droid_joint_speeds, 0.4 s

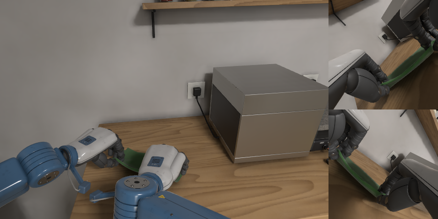R joints 42 19 -97 103 -28 -68 85, 597 150 31, 48 13 -87, 78 38 49, 0, tips 20 56 177, 30 73 179, 6 75 177, -18 76 173, -40 79 156. L joints -27 13 -1 122 -20 -32 29, 555 330 33, 47 14 -87, -87 -8 -48, 0, tips 20 -57 176, 30 -75 179, 6 -74 177, -18 -75 173, -40 -77 155. Torso joints 620. Camera 217 -167 521, 69 56 -46, 62 -78 -3

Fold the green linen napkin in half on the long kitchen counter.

[0.07, 0.00, 0.08, 0.06, 0.49, -0.03, -0.21, 0.82, 0.000, -0.034, 0.004, 0.000, 0.034, -0.001, 0.000, 0.019, -0.001, 0.000, 0.016, -0.001, 0.002, 0.019, 0.000, 0.08, 0.18, -0.07, 0.10, 0.32, -0.46, -0.06, 0.82, -0.001, 0.032, 0.003, 0.000, -0.027, -0.001, 0.000, -0.024, 0.001, 0.000, -0.022, -0.002, 0.001, -0.021, 0.000, 0.000]
